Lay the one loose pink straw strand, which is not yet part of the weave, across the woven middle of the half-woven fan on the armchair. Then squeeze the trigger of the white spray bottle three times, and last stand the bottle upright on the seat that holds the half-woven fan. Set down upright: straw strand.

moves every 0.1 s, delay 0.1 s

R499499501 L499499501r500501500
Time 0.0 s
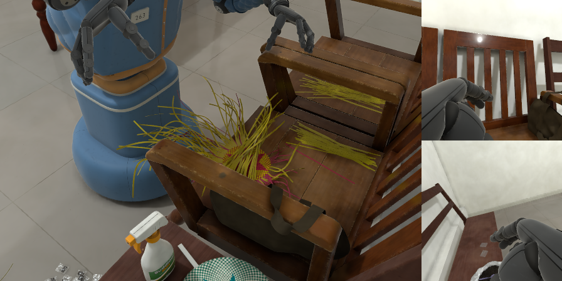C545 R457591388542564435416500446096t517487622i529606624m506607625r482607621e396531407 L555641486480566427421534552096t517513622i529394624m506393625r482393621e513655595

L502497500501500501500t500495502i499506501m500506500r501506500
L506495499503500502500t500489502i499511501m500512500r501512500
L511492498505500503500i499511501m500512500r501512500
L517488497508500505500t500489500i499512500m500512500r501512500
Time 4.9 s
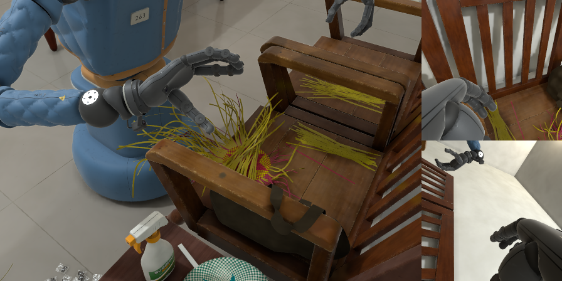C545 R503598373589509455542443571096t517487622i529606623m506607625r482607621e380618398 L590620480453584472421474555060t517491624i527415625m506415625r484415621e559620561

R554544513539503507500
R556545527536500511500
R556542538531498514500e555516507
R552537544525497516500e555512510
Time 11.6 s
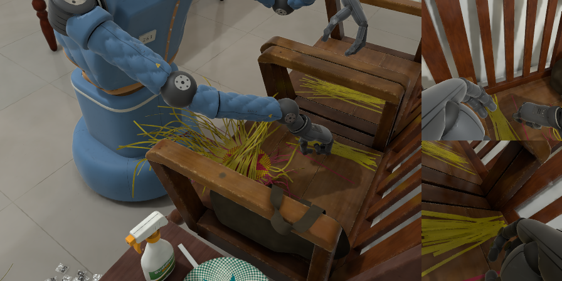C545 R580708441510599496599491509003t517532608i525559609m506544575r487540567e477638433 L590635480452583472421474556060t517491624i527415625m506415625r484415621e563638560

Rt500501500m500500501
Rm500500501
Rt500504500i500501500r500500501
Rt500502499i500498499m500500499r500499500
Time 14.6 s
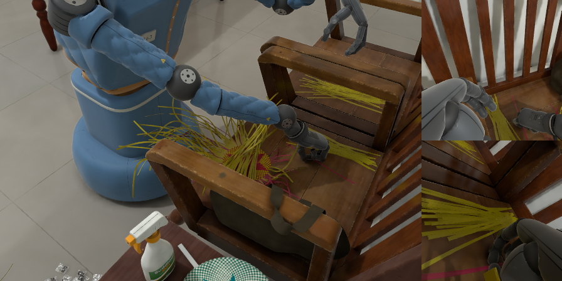C545 R579716441508599489599493509000t518540604i524552606m506544567r487540559e480640441 L590635480452583472421474556060t517491624i527415625m506415625r484415621e563638560

Ri500497500r500501498
Rm500501498
Rt501504500r500501499
Ri500497499
R496499501
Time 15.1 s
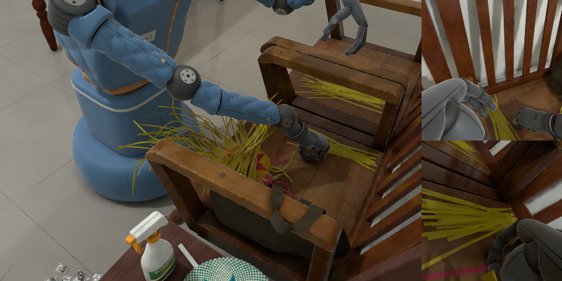C545 R579716441508599489599493509000t518540605i524552607m506545564r487542557e480640441 L590635480452583472421474556060t517491624i527415625m506415625r484415621e563638560

R496498501i500496499r500501499
R496497501
R496496500t501504498
R496495500t501505498i500496498
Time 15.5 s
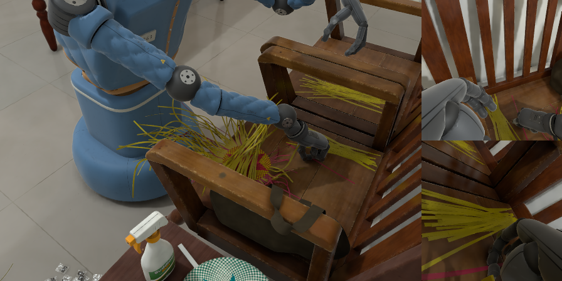C545 R579716441508599489599493509000t518541606i524551607m506545564r486543556e480640440 L590635480452583472421474556060t517491624i527415625m506415625r484415621e563638560

R497493500
R497494501
hold
hold
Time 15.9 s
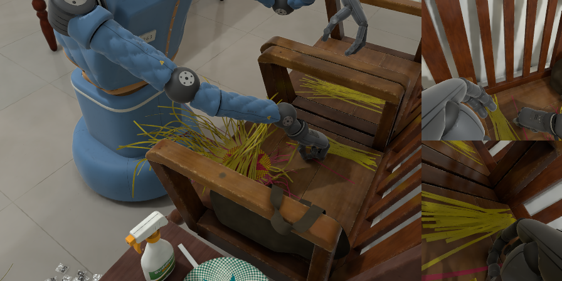C545 R579715441508599489599493509000t517541606i524551607m506545564r486543556e479640439 L590635480452583472421474556060t517491624i527415625m506415625r484415621e563638560

hold
R497499499
R498500499t501503499i500497499m500501499r500500499
R498501500t500500501i500500501m500501500r500500501
R497501501m500499502r500499502
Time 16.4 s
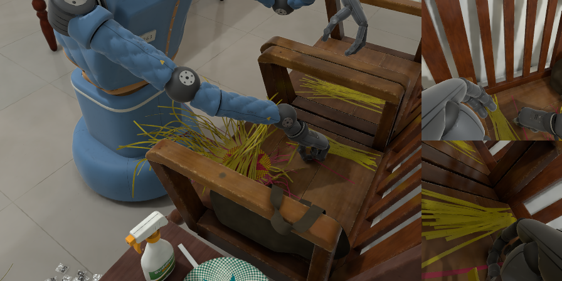C545 R579715441508599489599493509000t517541606i524551608m506545563r486543556e479640440 L590635480452583472421474556060t517491624i527415625m506415625r484415621e563638560

R496500501t500501499i500499499m500499504r500499504
R496501501t501505498i500496498m500499503
Rt501506497i499495497m500500501r500500501
Rm500500498r500500498
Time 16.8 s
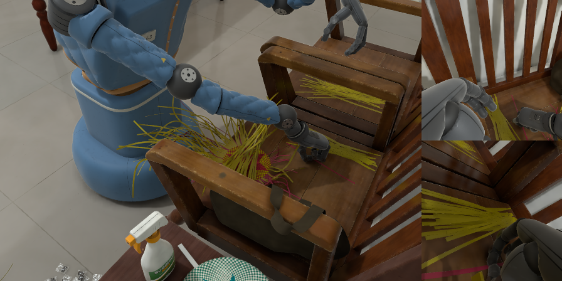C545 R579716441508599489599493509000t517541606i524551607m506544566r487542559e480639442 L590635480452583472421474556060t517491624i527415625m506415625r484415621e563638560

R495501500r500501498
Rm500500498r500501498
hold
hold
